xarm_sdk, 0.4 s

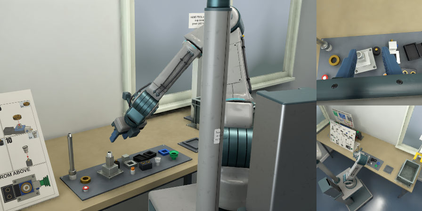R 450 247 148, 63 28 -73, 37 -93 -4, 44. Base. Camera -665 463 610, 91 -30 -29, -31 -95 1
arm.set_servo_cartesian([449.8, 246.8, 147.7, -177.2, -43.2, 20.1])
arm.set_gripper_position(342)
base.move(0.0, 0.0, 0.0)

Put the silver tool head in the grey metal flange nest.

arm.set_servo_cartesian([437.2, 269.4, 130.2, -179.8, -48.1, 30.8])
